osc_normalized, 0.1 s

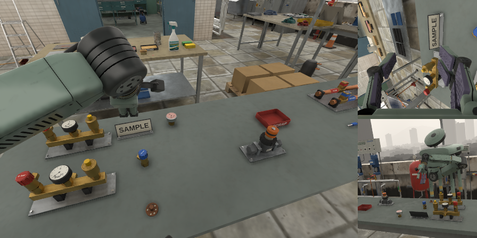R 648 82 284, 72 13 -68, -69 1 -73, 75. Base. Head -7 40. Camera 241 -11 537, 76 -10 -65, -13 -99 0

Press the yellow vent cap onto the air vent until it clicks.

[0.008, -0.009, 0.004, -0.009, -0.021, 0.008, -0.24, 0.000, 0.000, 0.000, 0.000, 0.000]
